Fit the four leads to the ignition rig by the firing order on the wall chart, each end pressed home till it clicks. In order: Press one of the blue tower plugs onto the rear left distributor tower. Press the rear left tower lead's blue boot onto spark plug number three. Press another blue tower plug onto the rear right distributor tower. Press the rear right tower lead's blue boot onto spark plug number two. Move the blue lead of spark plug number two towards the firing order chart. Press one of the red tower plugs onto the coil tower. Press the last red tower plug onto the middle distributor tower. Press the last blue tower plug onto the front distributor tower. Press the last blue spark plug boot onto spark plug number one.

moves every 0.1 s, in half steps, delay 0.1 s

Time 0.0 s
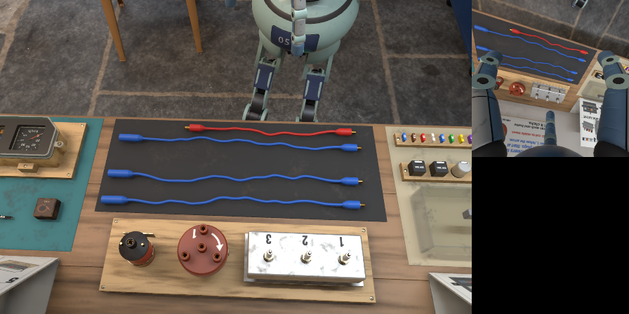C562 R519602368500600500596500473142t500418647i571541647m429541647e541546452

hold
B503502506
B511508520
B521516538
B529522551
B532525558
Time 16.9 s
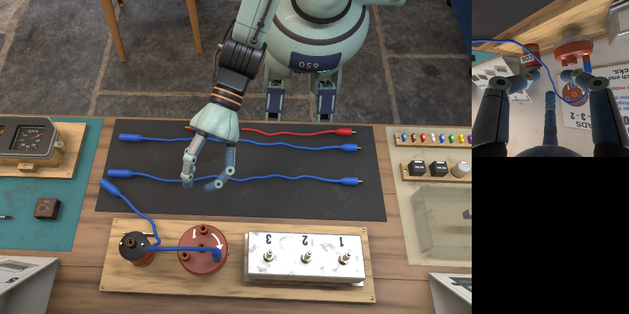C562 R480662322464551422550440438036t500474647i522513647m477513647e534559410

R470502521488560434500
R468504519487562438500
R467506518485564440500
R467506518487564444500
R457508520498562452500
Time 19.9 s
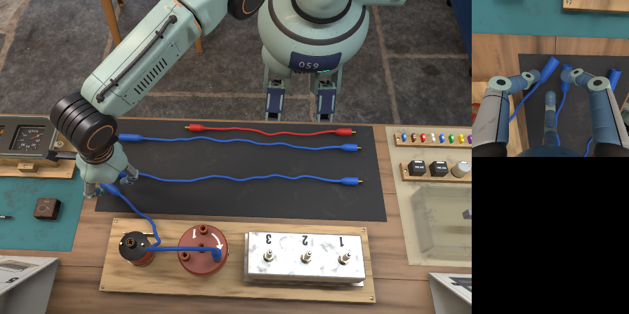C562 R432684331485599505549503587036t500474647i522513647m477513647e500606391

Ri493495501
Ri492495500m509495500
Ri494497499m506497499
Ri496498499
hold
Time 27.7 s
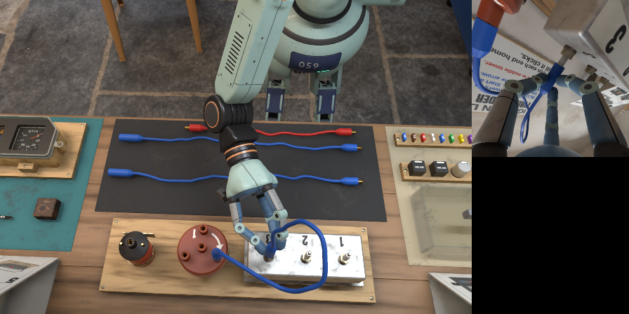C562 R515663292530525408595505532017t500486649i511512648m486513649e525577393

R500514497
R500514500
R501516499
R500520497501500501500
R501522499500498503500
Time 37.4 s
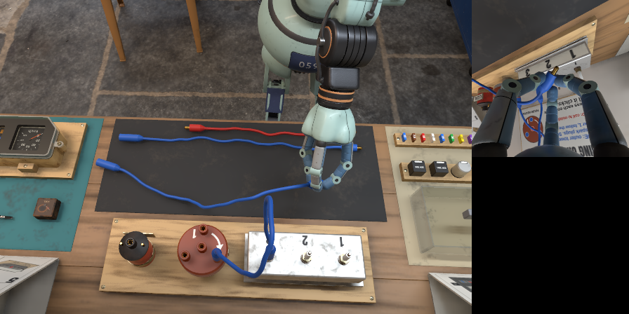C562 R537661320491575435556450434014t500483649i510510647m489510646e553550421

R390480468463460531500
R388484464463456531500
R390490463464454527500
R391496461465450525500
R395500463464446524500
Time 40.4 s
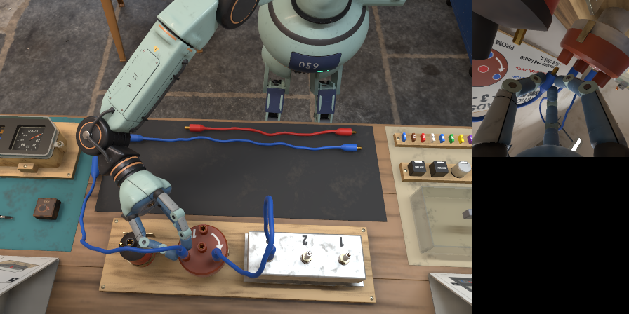C562 R477662291561515422578502562013t500484649i509510646m490510646e495613393

R499512501
R500510500499500501500
R500512500
R500512500499500504500
R500510500500498508500
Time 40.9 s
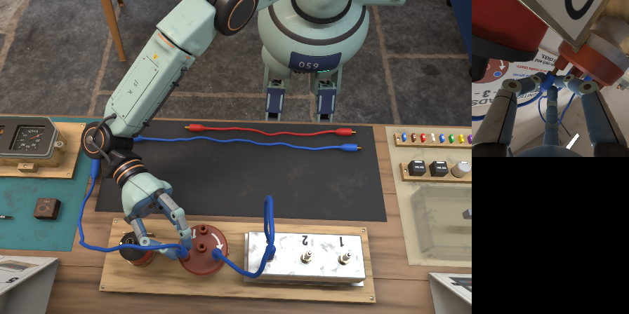C562 R476664291561510422578504562013t500484649i509510646m490510646e494616393

R500510500503498514500
R499514499505500515500
R499514499505500513500
R499516499506498511500
R499520499506498511500
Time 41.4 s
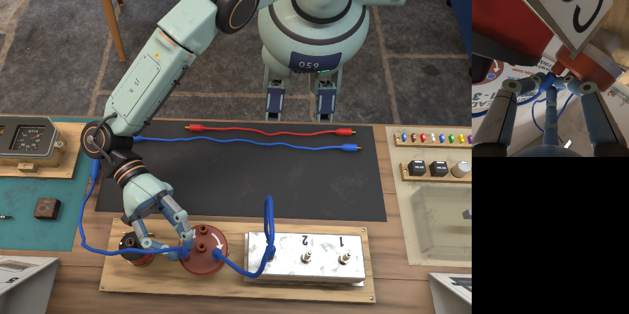C562 R477666291561517422577511563013t500484649i507511646m488509646e495615393

R500522500506500511500
R500520500505500510500t500511497i506493501m503497500
R500512500t500517495i510491502m507496500
R500508500504500501500t500518494i513492503m507496500
R501506499t500522491i514493503m508494499
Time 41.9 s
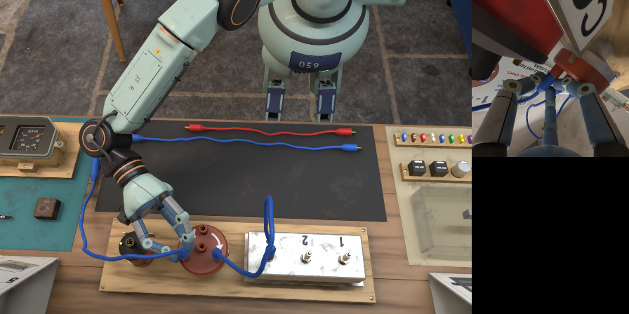C562 R476667291560524423575516564014t500483650i505511646m487509648e495613393

Rt500525487i513492502m510490496
Rt500527484i511491500m510485492
hold
hold
R504508498t500502499i500496500m500496499
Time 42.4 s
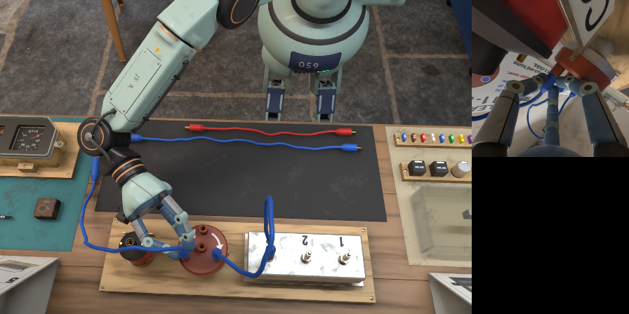C562 R476667291560525424575515564014t500487649i509513647m490512649e495612393

R503504503t500499500i500500501m500500501
R492496517t500498500i502501500m498501500
R476486535t500498499i505503500m497502500
R458478557501510499500t500492499i510504500m492503499
R447478568503522500500t500487498i513503499m489503498
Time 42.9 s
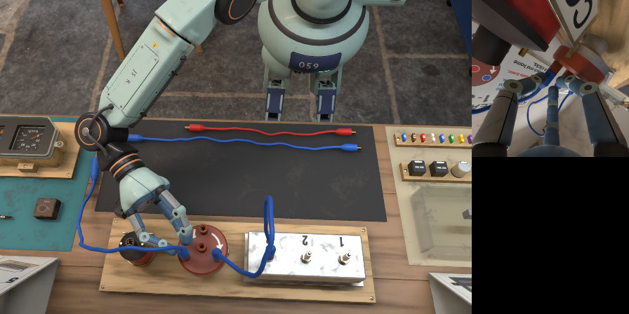C562 R474666295560525424575515564018t500484649i510514647m488513649e494610395

R454480564506536505500t500491498i509499499m491501498
R464488556512550511500t500497499m495499499
R471494549515554519500i502498500
R473496543519550526500
R473500541522546532500t500501499m500499499
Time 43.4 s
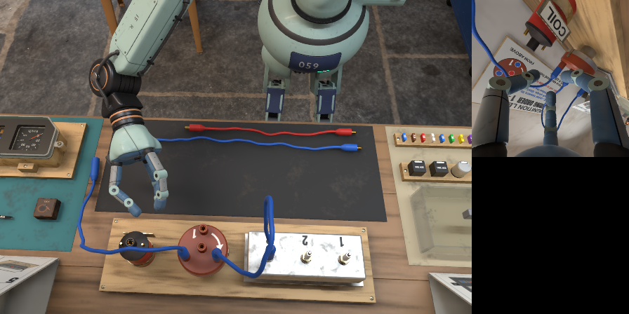C562 R460662310526534410593518533037t500474647i522514646m477514647e500584405

R474502539525544535500
R476504535531540534500
R474504533537536534500
R474506531541534533500
R474510531545532528500
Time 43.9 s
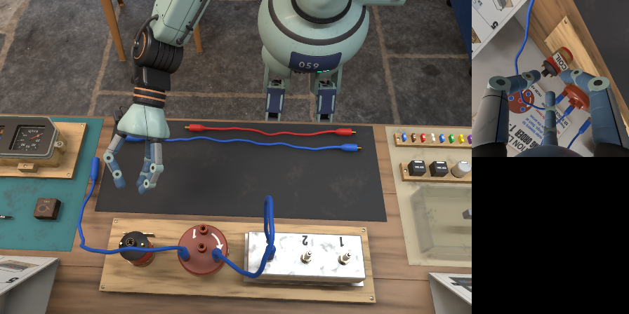C562 R451663321477556420590543505036t500475646i522513646m477513646e516567410

R474512531549530524500
R471512528552530518500
R471514525553530508500
R470516524555530502500
R474520522553526490500
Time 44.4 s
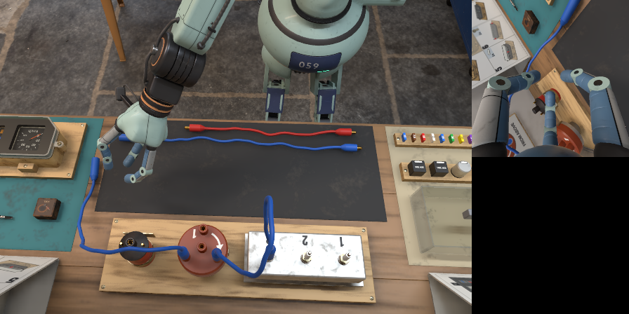C562 R442667332447577466581558505036t500475646i522513646m477513646e522567405

R470524521550524478500
R471530519546520466500
R471534517538516456500
R474538514525510450500
R475544512514502447500
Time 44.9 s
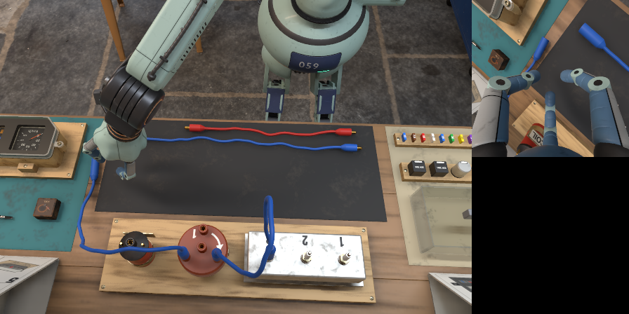C562 R436675339464593508593535510036t500474646i522513646m477513646e511584396

R483544509506498459500
R490542505502498474500
R497526500
hold
hold
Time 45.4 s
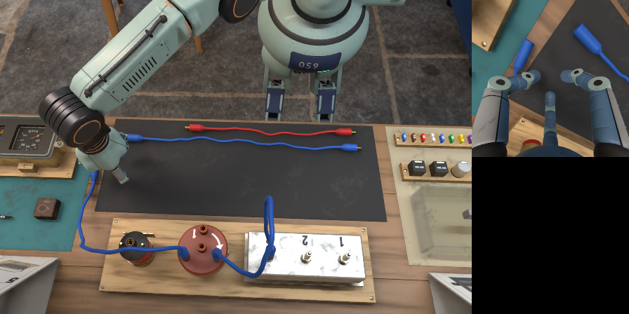C562 R433685341495599516599504511036t500474646i522513646m477513646e496609393

hold
Rt500493500i493496501m507496501
hold
Ri492495500m508496500
Ri494496499m507496499
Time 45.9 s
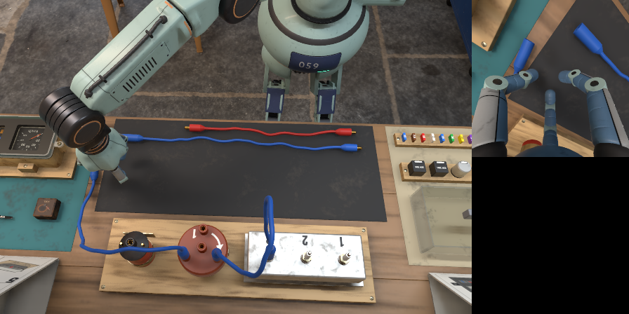C562 R433685341494599516599504511033t500469646i518511647m481510647e497609393

hold
hold
Ri499499500
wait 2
B500498500
B500491500
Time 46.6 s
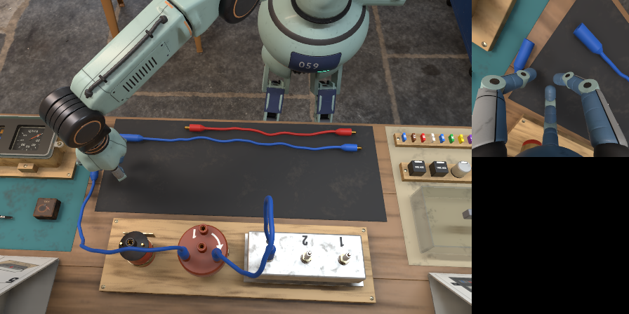C562 R433685341494599516599504511024t500468646i512507647m488507646e497609393

B500483500
B500477500
B500477500
B500483500
B500491500
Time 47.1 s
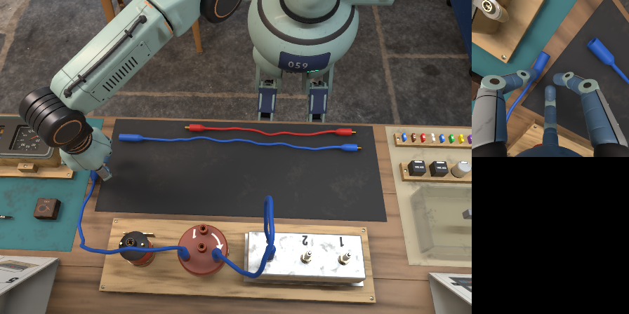C562 R424685341494599516599504511024t500468646i512507647m488507646e488609393

R504498501500498500500
hold
R500500500500500500500
hold
hold
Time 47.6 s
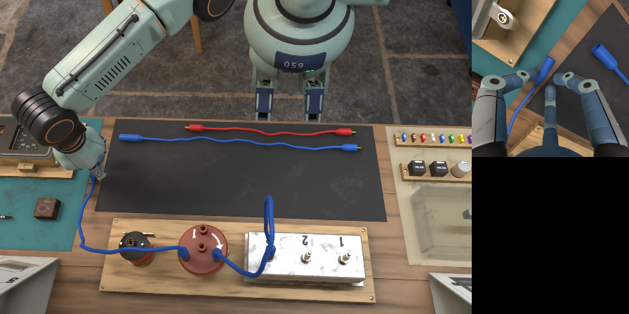C562 R422685342494599515599504512024t500468646i512507647m488507646e485609393

hold
R497506500500502500500
R494512497499504501500
R496522499
R499526499500502500500
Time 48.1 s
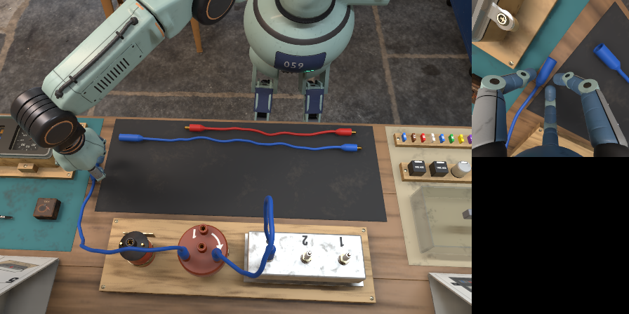C562 R421686341494599515599504510024t500468646i512507647m488507646e485611393

R500522500
R500516500
hold
hold
hold
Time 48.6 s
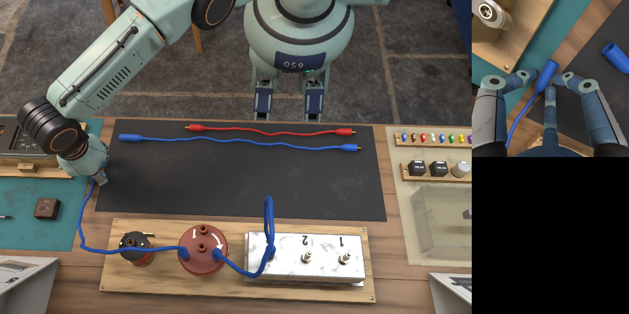C562 R421691341495599515599504509023t500468646i512507647m488507646e484613393

R500502500
R500504500
Rm499500501
hold
Rm498501502
Rm497502503
Rt500508500m496502503
Rt500508504m495503503
Rt500508503m494503502
Rt500511501m494504502
Rt500512500m493504501
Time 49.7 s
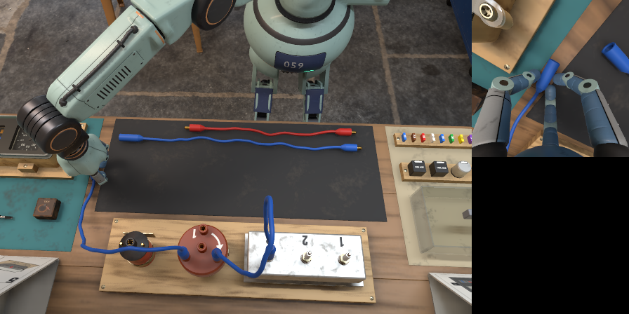C562 R421691341494599515599504509019t500475649i512507647m489507647e484613393

Rt500512500
Rt500515498m495500501
Rt500521493i500498499m499496499
Rt500527487i499496499m504492498
Rt500528485i499493498
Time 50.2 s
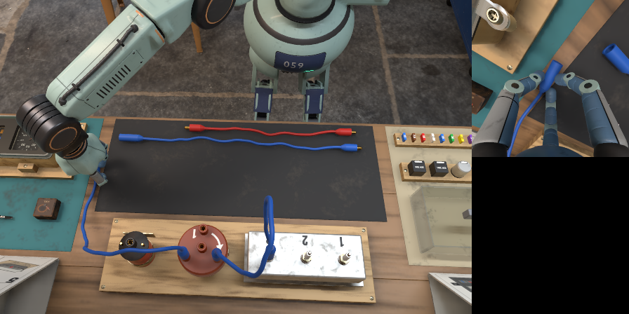C562 R420691341493599515599505509019t500482652i512510647m484511648e484612393

Rt500527484i498488497
Rt500527484i497484496
Rt500527483i495482495
R506506500t500527483i493481493
R510486498499502507500t500527483i491481492
